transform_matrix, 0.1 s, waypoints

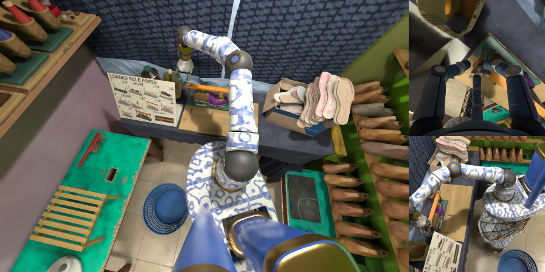R 659 80 940, -2 12 -99, -31 -95 -11, 28, tips 0 -22 147, 19 11 146, -19 11 147. Base. Head -15 66. Camera -2 136 1569, 39 -11 -91, -26 -97 0
matrix: 0.952 -0.306 -0.019 0.659 -0.301 -0.945 0.124 0.080 -0.056 -0.113 -0.992 0.940; gripper: 0.028; thumb: 0.000 -0.022 0.147; index: 0.019 0.011 0.146; middle: -0.019 0.011 0.147
base: 0.000 0.000 0.000
head: -0.261 1.153

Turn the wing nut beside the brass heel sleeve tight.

matrix: 0.602 -0.799 -0.016 0.664 -0.791 -0.599 0.124 0.076 -0.108 -0.061 -0.992 0.940; gripper: 0.027; index: 0.019 0.011 0.147; middle: -0.019 0.010 0.147
head: -0.261 1.151
